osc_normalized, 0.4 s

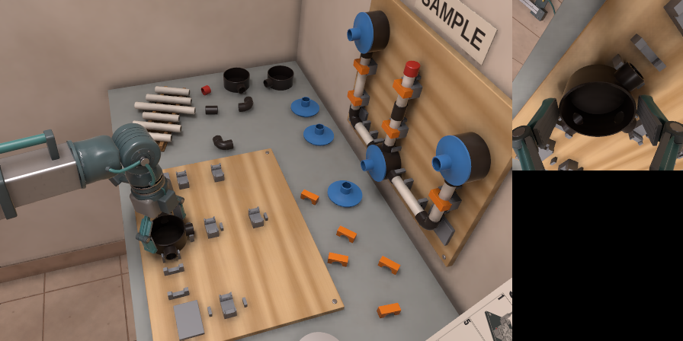R 668 133 893, 9 -9 -99, 71 70 0, 88. Base. Camera 682 -455 1662, 20 66 -72, 96 -28 1

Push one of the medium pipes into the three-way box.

[0.000, 0.000, 0.049, 0.000, 0.000, 0.000, -0.92, 0.000, 0.000, 0.000]
